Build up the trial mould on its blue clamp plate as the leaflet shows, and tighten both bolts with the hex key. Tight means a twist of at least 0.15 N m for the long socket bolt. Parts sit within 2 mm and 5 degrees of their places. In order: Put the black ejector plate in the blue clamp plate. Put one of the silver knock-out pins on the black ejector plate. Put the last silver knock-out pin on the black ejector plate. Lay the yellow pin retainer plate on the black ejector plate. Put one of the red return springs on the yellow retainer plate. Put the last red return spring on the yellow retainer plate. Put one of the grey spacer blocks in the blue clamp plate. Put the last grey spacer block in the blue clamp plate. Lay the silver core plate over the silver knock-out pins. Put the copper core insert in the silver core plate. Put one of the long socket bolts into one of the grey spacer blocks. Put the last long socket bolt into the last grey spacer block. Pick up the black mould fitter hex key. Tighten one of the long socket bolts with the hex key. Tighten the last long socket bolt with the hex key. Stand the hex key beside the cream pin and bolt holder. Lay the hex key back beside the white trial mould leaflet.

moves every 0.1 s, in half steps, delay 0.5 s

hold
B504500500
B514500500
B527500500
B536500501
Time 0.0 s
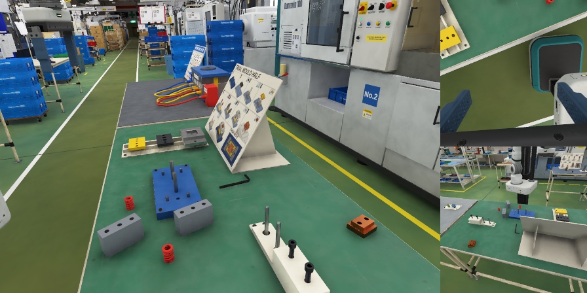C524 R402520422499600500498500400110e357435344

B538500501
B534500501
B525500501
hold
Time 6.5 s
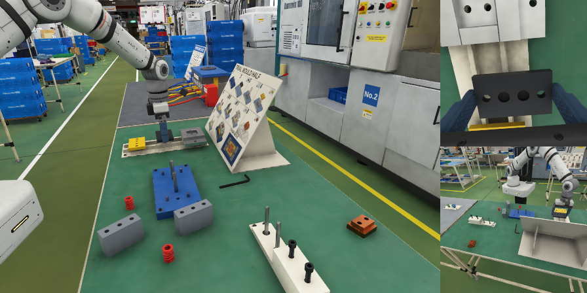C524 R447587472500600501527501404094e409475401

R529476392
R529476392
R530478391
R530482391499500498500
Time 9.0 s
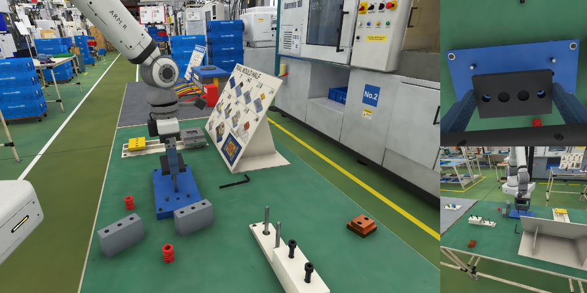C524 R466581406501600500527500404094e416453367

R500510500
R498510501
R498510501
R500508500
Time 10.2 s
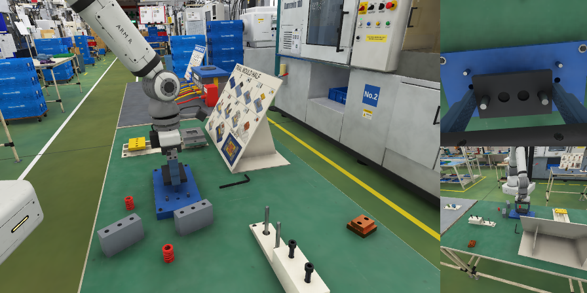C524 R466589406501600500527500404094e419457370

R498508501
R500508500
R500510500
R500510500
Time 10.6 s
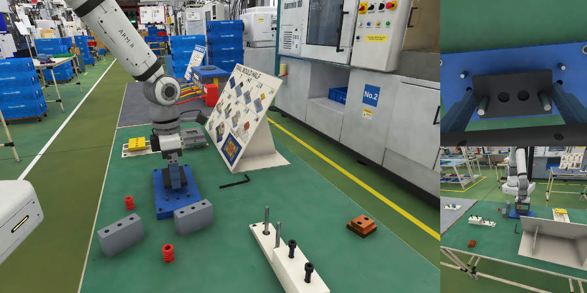C524 R466591406501600500527500404094e420458371

R500510500
R498508501
hold
hold
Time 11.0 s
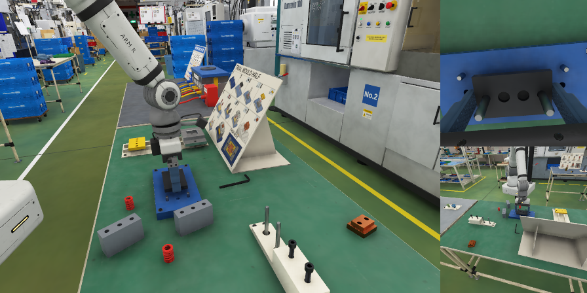C524 R466593406501600500527500404094e422459371

R500500500500500500510
hold
hold
hold
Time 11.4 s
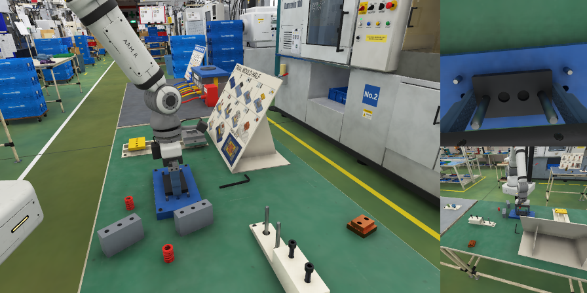C524 R466595406501600500527500404094e423460372

R500494500
R500468500
R500438500
R503410493500498500500
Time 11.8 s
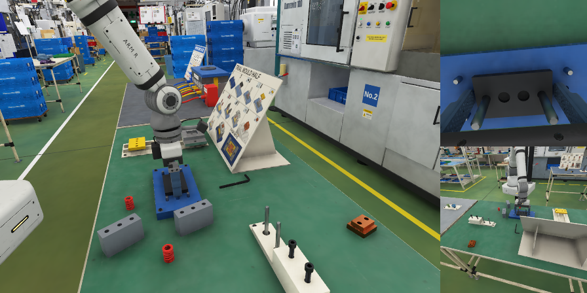C524 R466595406501600500527500404104e423461372

R514406484500494500460
R542426462500482500460
R569456440498472501460
R584478428498466501460
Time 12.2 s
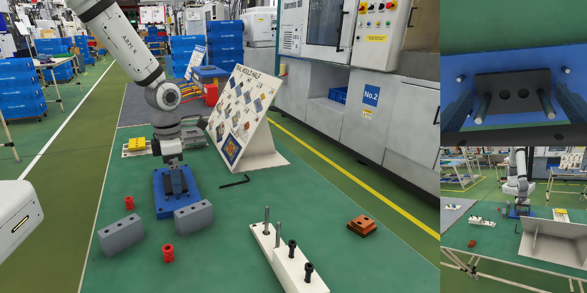C524 R466590406501600500527500404104e420457370

R588486425498464501460
R585490425499462498460
R588494425499462498460
R588496425497462499460
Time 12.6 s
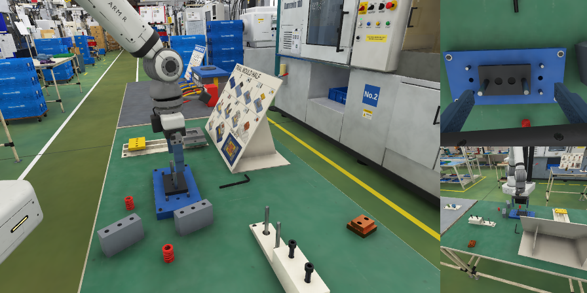C524 R473575400501600501537500407093e417452362

R586500427498462501467
R586502427500462500500
R583506426499464498500
R580510428497466499500
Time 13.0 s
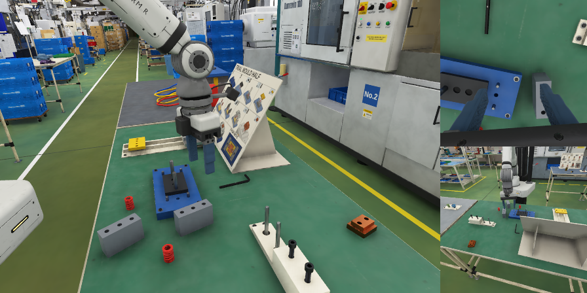C524 R491573385501600501560500420057e425454355

R570516439497470499500
R550524456499480498500
R529526475499488498500
R512516490
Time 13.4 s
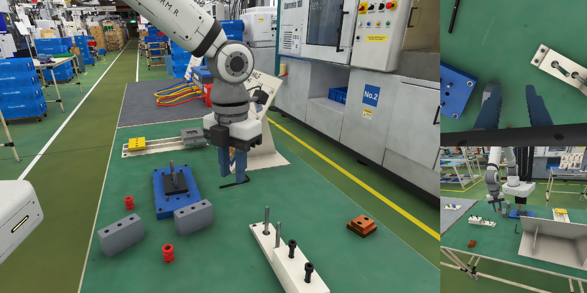C524 R508573370500600501578501438024e435461349

hold
R500500500
hold
hold
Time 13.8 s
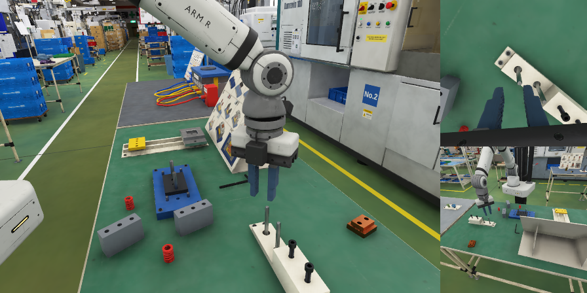C524 R519577361500600500587500451024e442468345

R501510502
R503526505
R504540507
R502542503
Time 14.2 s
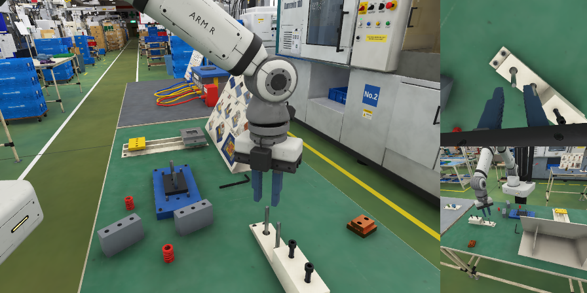C524 R520578360500600500587500452024e443468345

R500528500
hold
R500502500
R500500500500500500476
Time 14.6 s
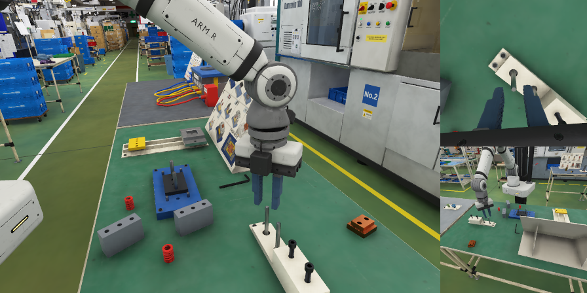C524 R520583361500600500587500452024e445471346

hold
hold
hold
hold
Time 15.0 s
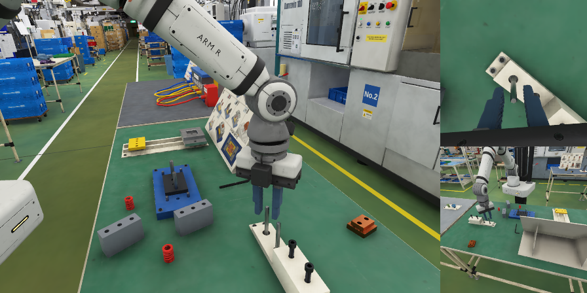C524 R520586361500600500587500452024e446472346

hold
hold
hold
R500474500
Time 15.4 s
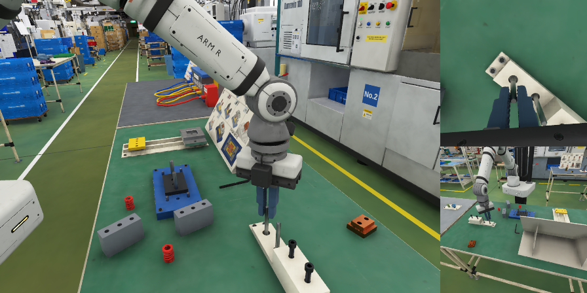C524 R520587361500600500587500452007e446473346

R497450502
R482434516502494499500
R461436532500486500500
R442440551500478500500
R428444562501472502500
R421450569501468502500
R419456570501468502500
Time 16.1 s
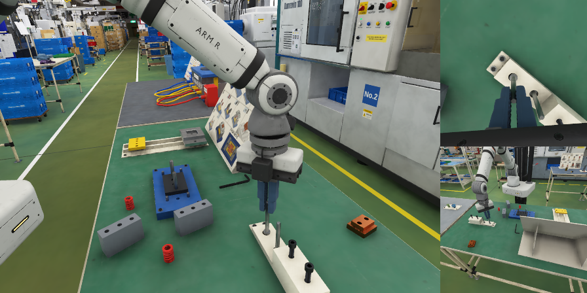C524 R520580361500600500588500452007e443468346

R417460571500466500500
R416464572500466500500
R417468574498464501500
R415474575499464503500
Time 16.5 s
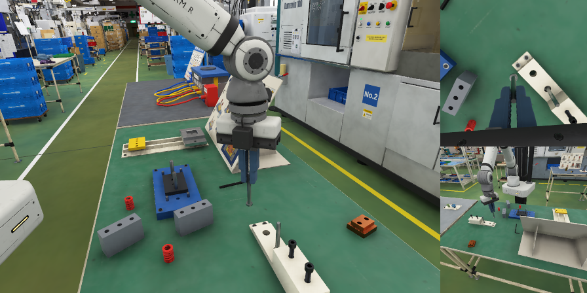C524 R508569372500600500594500467007e431458350

R415482575501464502500
R414492573501466502500
R416512572501468502500
R424534567501470502500
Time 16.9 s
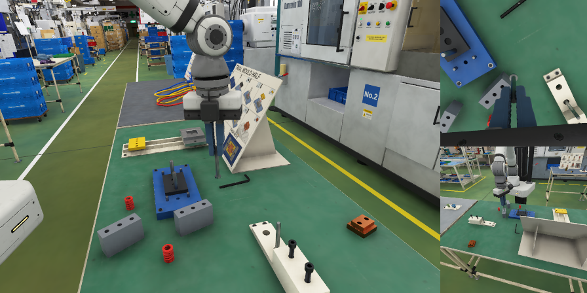C524 R491561386501600500599499489007e419450354

R447562548501480502500
R473580524500490500500
R491578508
R498558501
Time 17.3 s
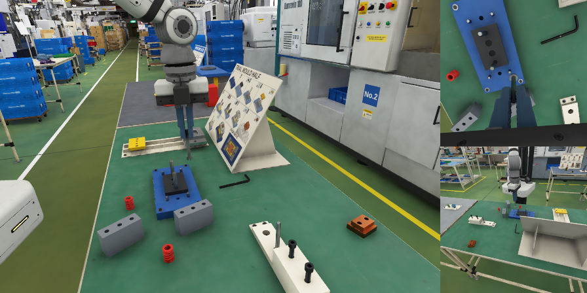C524 R474558401500600500599500514007e409447359

R500528500
hold
R500500500
hold
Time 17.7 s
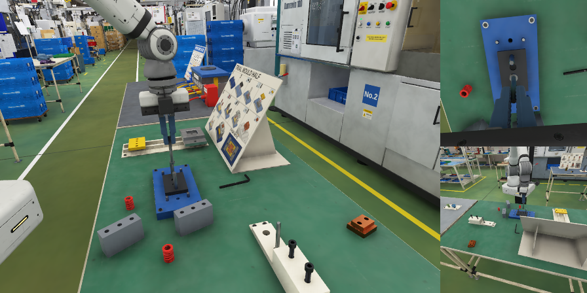C524 R465571409500600500597500526007e412451365

hold
R500502500
R500506500
R500510500
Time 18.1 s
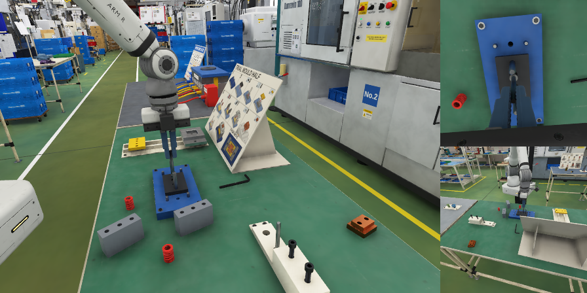C524 R465576409500600500597500526007e413452367

R499512498
R499512498
R500512500
R501508502
hold
R500500500
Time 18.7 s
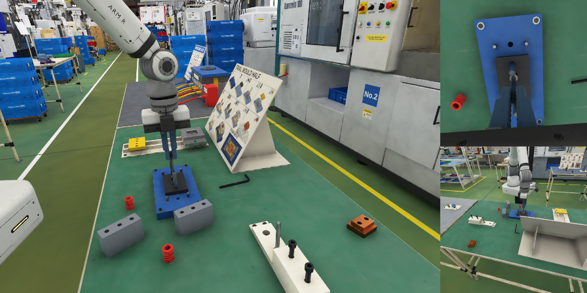C524 R465578409500600500597500526007e414453367

hold
hold
R500500500500500500512
hold
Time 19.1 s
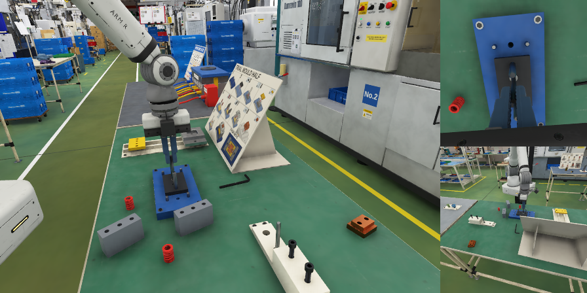C524 R465580409500600500597500526007e415454368

hold
hold
R501484497
R502454496
R519440478
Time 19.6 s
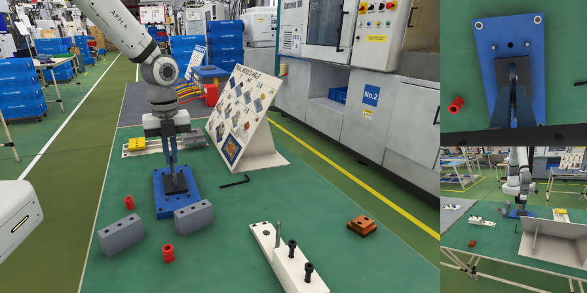C524 R465580409500600500597500526015e415454368

R548452448
R572476423500500500506
R582488417
R581494415
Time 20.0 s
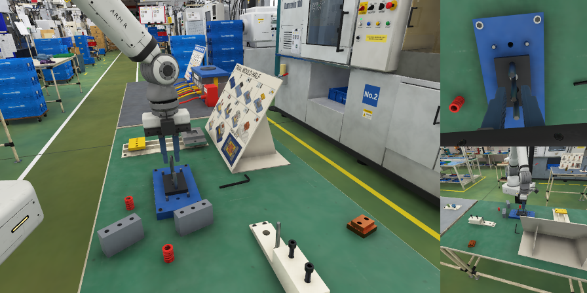C524 R465577409500600500597500526019e414452367

R581498415
R583502414
R581502415
R581504415
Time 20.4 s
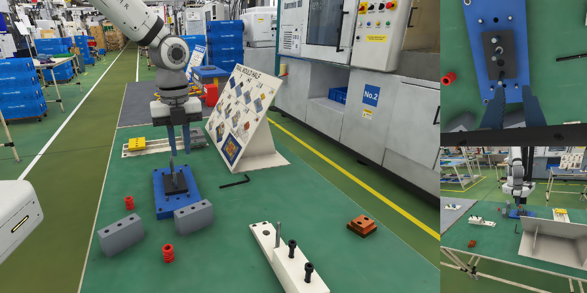C524 R477570396500600501597500526025e416451359

R581508415
R581510415
R580512416
R579514419
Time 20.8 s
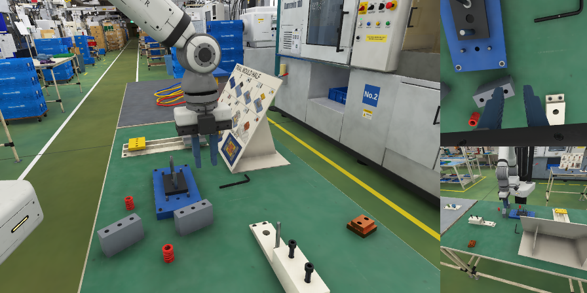C524 R494570379500600501597500526025e425454352

R574520422
R562526437
R540530458
R520524480
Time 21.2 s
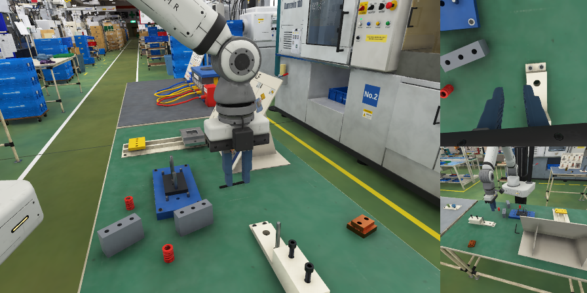C524 R510572363500600501597500526025e435460345

R507512493
hold
hold
hold
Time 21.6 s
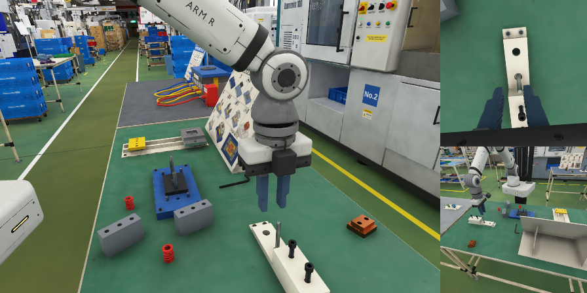C524 R523577350500600501597500526025e444468339

hold
R500516500
R502534499
R502542499
R503534501
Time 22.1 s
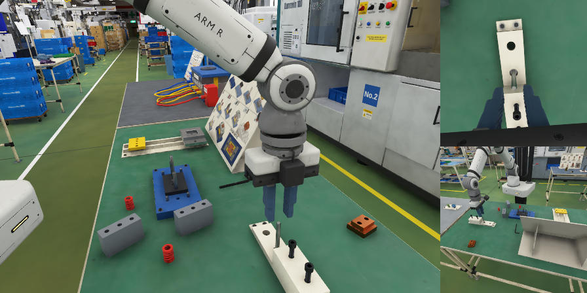C524 R524578349500600501597500526025e445469339

R498520501
hold
R500500500
hold
R500500500500500500476
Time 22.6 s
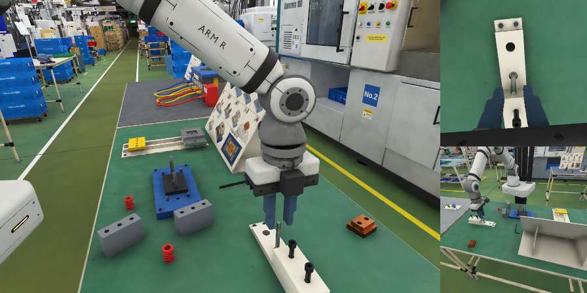C524 R524584349500600501597500526025e448473339

hold
hold
hold
hold
hold
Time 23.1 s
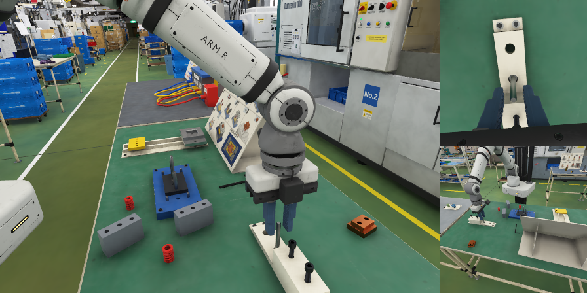C524 R524586349500600501597500526025e448473339

hold
hold
R500474500
R497450502
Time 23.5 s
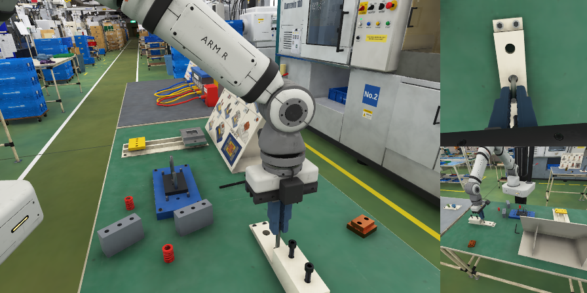C524 R524586349500600501597500526007e448473339

R478432518
R456434539
R439438560
R426446570
R419452575
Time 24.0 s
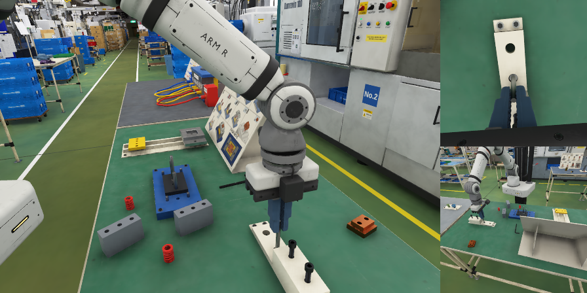C524 R524582349500600501597500526007e446471339

R417456579
R417462581
R417466581
R415470580
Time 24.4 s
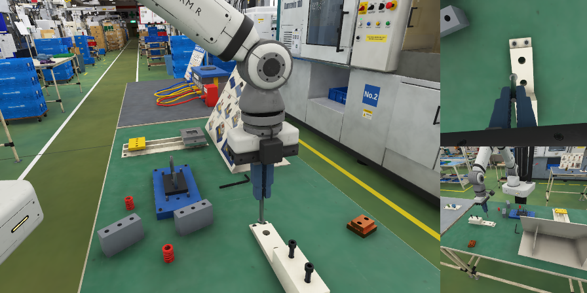C524 R513570359501600500597499526007e435460344

R414474581
R413482583
R413492583
R415510582
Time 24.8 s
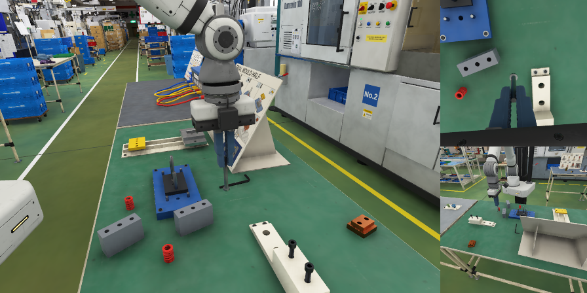C524 R496562375501600500597499526007e422451349

R421530576
R444560557501500502500
R468582532
R489580512
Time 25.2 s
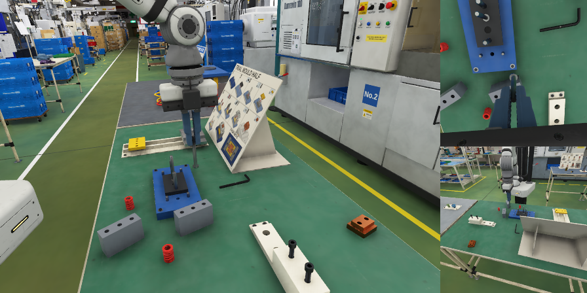C524 R479558392501600500597499526007e411446354

R497560502
R500530500
R500512500
hold
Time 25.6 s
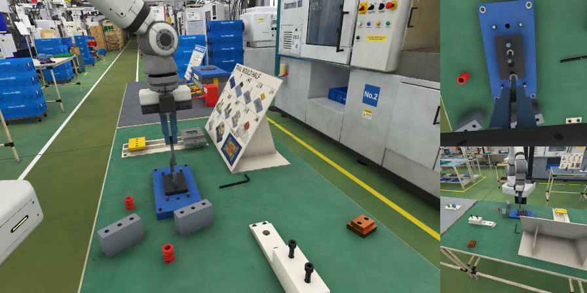C524 R467568403500600500597500526007e410448361

hold
hold
R501502497
R501506497
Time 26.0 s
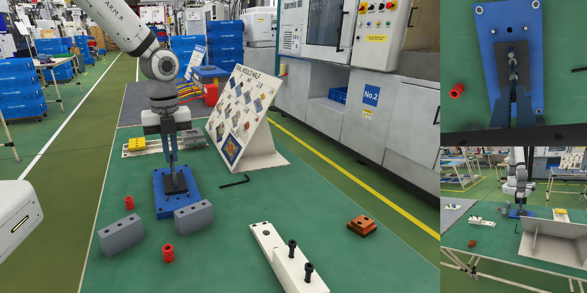C524 R466576403500600500597500526007e414451364

R499510498
R500510500
R500510500
R500512500
R500510500
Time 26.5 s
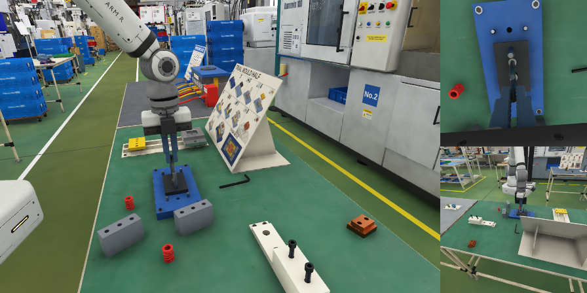C524 R466577403500600500597500526007e414451364

hold
hold
R500500500500500500512
hold
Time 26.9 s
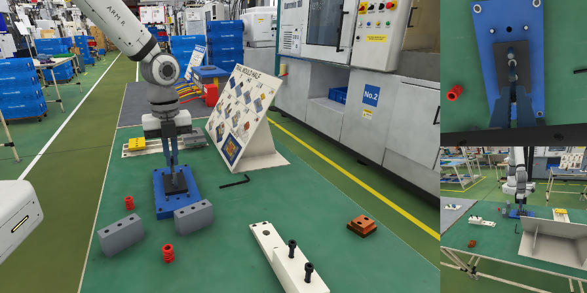C524 R466579403500600500597500526007e415452365

hold
hold
R500496500
R498470501
R494444506500502500500
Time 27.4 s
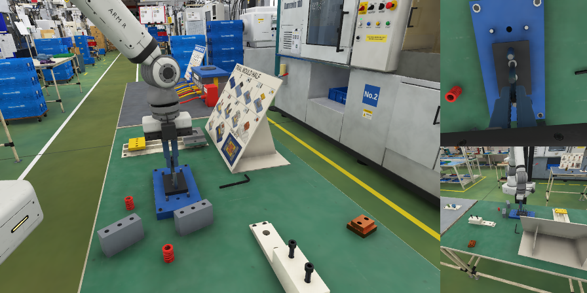C524 R466580403500600500597500526014e416453365

R478438536500518500500
R459456566500536500540
R446480591500550500540
R440496595501556502540
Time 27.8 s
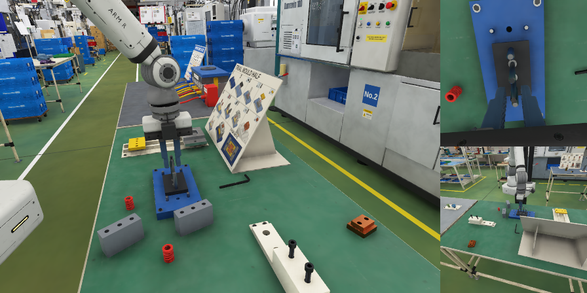C524 R466578403500600500597500526019e415452364

R438508596501558502540
R441514597501560502540
R441520597500560500540
R441522597502560499540
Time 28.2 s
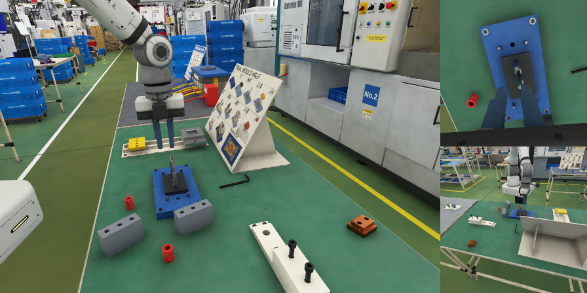C524 R460569414500600500600500505019e408449366

R441524594502560499540
R441524594503558501540
R441528594501558502537
R441530594501558502500
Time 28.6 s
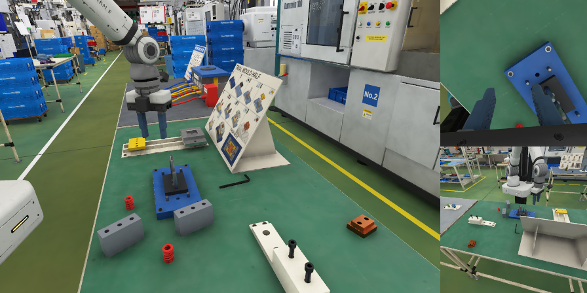C524 R448571434500600500594500465055e404453377

R443534593503558501500
R444536590503556501500
R448538585500550500500
R452540578500544500500
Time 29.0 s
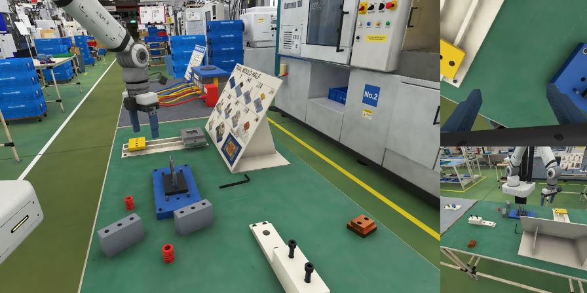C524 R436576453500600500572500431091e401459389

R466538555502530499500
R480534532503518501500
R494520513
hold
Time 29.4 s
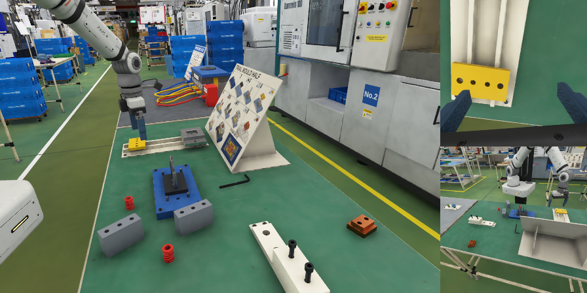C524 R424584471500600499541499409110e397469401

R500500500
hold
hold
R499512498
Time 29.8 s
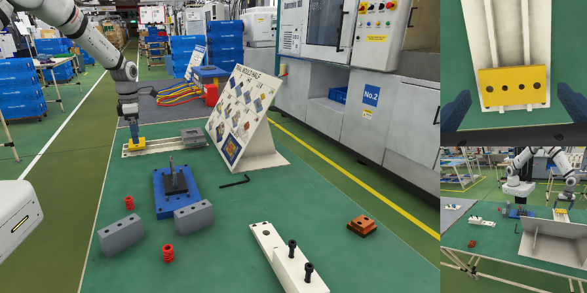C524 R419590479500600500526500403110e395476408

R500524496
R500530496
R499524498
R500514500
hold
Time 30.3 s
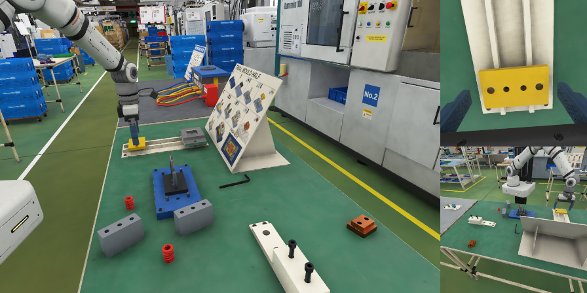C524 R419591479500600500526500404110e396476408

hold
R500500500500500500460
R500500500500500500460
R500500500500500500460
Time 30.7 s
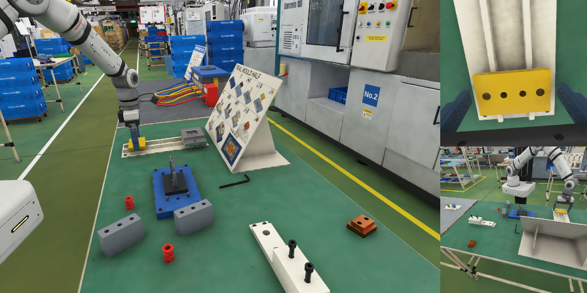C524 R419596478500600500526500404110e396478409

R500498500500500500460
R500498500500500500460
R500498500500500500490
R500498500500500500490
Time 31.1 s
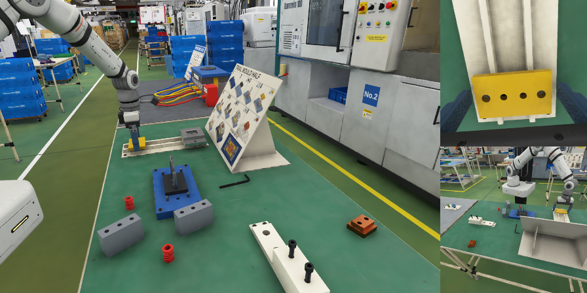C524 R419596478500600500527500404109e396479409

R500498500500500500490
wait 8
R505468490
R513440475
R532424449
R547432425
R559444410
